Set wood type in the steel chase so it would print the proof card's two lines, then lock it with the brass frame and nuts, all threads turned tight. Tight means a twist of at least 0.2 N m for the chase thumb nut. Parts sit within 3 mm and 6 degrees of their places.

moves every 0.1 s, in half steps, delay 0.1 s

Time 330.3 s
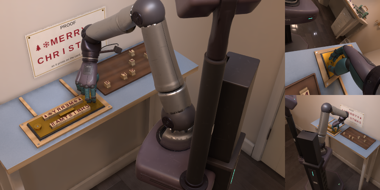C542 R455749524501600500476500403018t514530624i524563626m506563624r490540560l479539554e506645501

R501500498501646503500i498492497
R501500498502644501500r500501498l500501499
R501500498502642501500
R501500498500636500500
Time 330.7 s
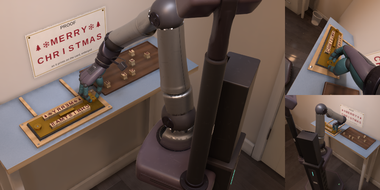C542 R455749524500600500410500456017t515530624i524563625m506561624r490541557l479540552e519639489

R503500499500614500500m500496499r499502499l500501499
R503500499502588501500
R501500498502566501500
R501500498502550501500
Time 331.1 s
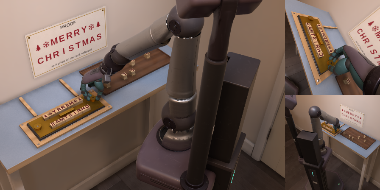C542 R455749524501600499403501526017t515531624i524564625m506562625r490543556l478541551e530637478

R498498499502540501500
R498500499500534500500
R498500499500530500500
R500500500500528500500
